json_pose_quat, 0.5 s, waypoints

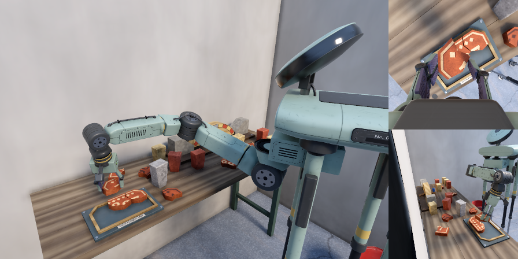R 774 259 137, 16 -27 -95, -85 -53 1, 65. Base. Camera 147 793 657, 42 -84 -36, -89 -45 1
{"arm": {"position": [0.774, 0.259, 0.137], "rotation": [0.082, 0.864, -0.477, 0.137], "gripper": 0.065}, "base": [0.000, 0.000, 0.000]}

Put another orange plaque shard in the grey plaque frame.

{"arm": {"position": [0.799, 0.302, 0.078], "rotation": [0.092, 0.814, -0.558, 0.134], "gripper": 0.056}}
